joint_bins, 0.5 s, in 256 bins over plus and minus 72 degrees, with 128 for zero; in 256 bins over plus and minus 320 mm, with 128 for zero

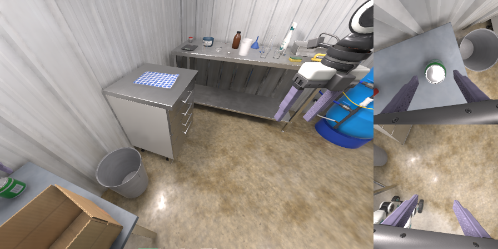R joints 87 59 -63 94 90 -114 35, 460 -359 1083, 0 0 -100, 0 -100 0, 90. L joints 59 82 -70 45 95 -79 20, 326 743 880, 0 0 -100, 84 -54 0, 90. Torso joints 393. Base. Head 0 46. Camera 150 0 1364, 70 0 -72, 0 -100 0

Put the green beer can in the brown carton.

128 128 128 128 128 128 128 179 120 124 127 123 134 136 125 179 128 128 128 128 128 128
